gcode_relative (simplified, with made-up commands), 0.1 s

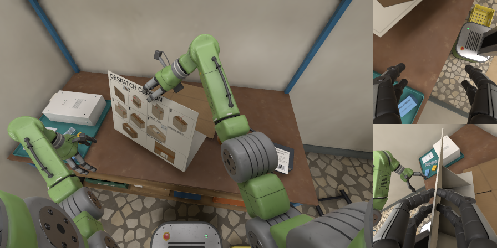R 549 137 362, 0 73 -68, 82 -39 -42, 0, tips 18 -4 145, 18 9 144, -18 8 146, -18 -5 146. L 414 412 131, 8 -30 -95, -96 -26 0, 120, tips 18 68 147, 18 -67 147, -18 -67 147, -18 67 147. Base. Head 0 55. Camera 106 1 813, 57 0 -82, 0 -100 0

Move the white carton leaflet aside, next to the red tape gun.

T1 G91 G1 X7.2 Y-22.9 Z1.1 A-0.2 B-0.1 C-2.8 S0.0
T2 G91 G1 X0.0 Y0.0 Z0.0 A0.0 B0.0 C0.0 S120.0
